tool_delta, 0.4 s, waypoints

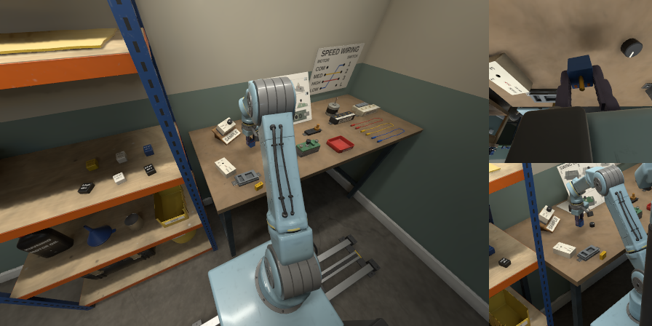R 22 513 655, 0 100 0, 81 1 59, 29. Camera 595, 0 71 70, 100 0 0

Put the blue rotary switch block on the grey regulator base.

R470477498500500550489
